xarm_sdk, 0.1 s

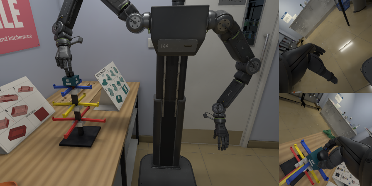R 269 -509 1174, 0 0 -100, 94 35 0, 41, tips 12 12 104, 20 66 105, 6 66 105, -8 34 52, -18 33 48. L 170 268 716, 0 0 -100, -100 0 0, 81, tips 13 10 103, 18 -89 104, 3 -90 105, -11 -90 102, -24 -88 86. Base. Camera 1001 -115 1386, -92 -8 -39, -8 100 -2
right.set_servo_cartesian([269.5, -508.9, 1174.2, -179.9, -0.1, 110.2])
right.set_gripper_position(434)
right.move_thumb(12.4, 12.4, 104.5)
right.move_index(20.0, 66.0, 105.4)
right.move_middle(5.5, 66.3, 105.1)
right.move_ring(-8.2, 34.4, 52.5)
right.move_little(-18.0, 33.0, 47.7)
left.set_servo_cartesian([170.4, 267.6, 716.0, 179.9, -0.1, -90.0])
left.set_gripper_position(850)
left.move_thumb(12.6, 10.4, 103.3)
left.move_index(17.7, -89.0, 104.3)
left.move_middle(3.4, -89.5, 105.2)
left.move_ring(-10.6, -90.1, 102.1)
left.move_little(-23.7, -87.9, 85.7)
base.move(0.0, 0.0, 0.0)

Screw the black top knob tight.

right.set_servo_cartesian([269.7, -508.7, 1174.4, -179.9, 0.1, 120.2])
right.set_gripper_position(422)
right.move_thumb(12.1, 12.6, 104.5)
right.move_index(20.1, 65.4, 105.4)
right.move_middle(5.8, 66.5, 105.0)
right.move_ring(-8.2, 34.4, 53.6)
right.move_little(-17.4, 32.7, 48.9)
left.set_servo_cartesian([170.5, 267.7, 716.0, 179.9, 0.0, -90.0])
left.move_thumb(12.6, 10.3, 103.3)
